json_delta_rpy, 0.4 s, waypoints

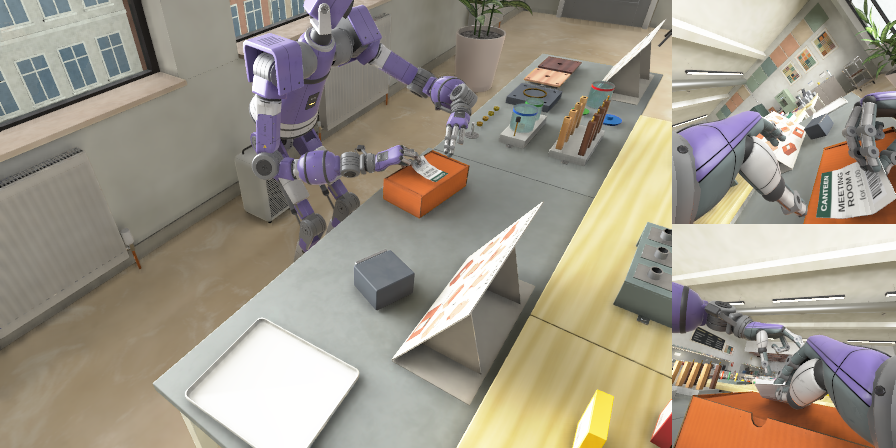R 494 43 112, 56 71 -42, 58 3 81, 0, tips 14 41 123, 23 52 124, 6 53 124, -10 43 55. L 591 79 169, 27 -50 -82, -38 73 -57, 88, tips 15 5 125, 23 -99 125, 7 -99 125, -10 -40 66. Base. Camera 1268 -1080 925, -57 54 -62, 71 70 -3

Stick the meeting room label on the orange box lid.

{"right": {"position": {"x": -1.6, "y": 4.9, "z": 0.6}, "rotation": {"roll": 0.1, "pitch": 0.0, "yaw": -3.5}, "thumb": {"thumb_x": 0.8, "thumb_y": 9.0, "thumb_z": -3.0}, "index": {"index_x": -1.4, "index_y": -5.5, "index_z": -2.2}, "middle": {"middle_x": -0.9, "middle_y": -4.7, "middle_z": -2.4}, "ring": {"ring_x": 0.0, "ring_y": -0.4, "ring_z": 0.4}}, "left": {"position": {"x": -1.6, "y": -53.1, "z": -24.3}, "rotation": {"roll": -0.1, "pitch": -0.1, "yaw": 0.0}, "thumb": {"thumb_x": 0.1, "thumb_y": -0.2, "thumb_z": -0.1}, "index": {"index_x": -0.1, "index_y": 0.5, "index_z": 0.0}, "middle": {"middle_x": 0.0, "middle_y": -0.2, "middle_z": 0.0}, "ring": {"ring_x": 0.0, "ring_y": -0.2, "ring_z": -0.7}}, "base": {"forward": -0.3, "left": 0.4, "turn_left": 0.0}}
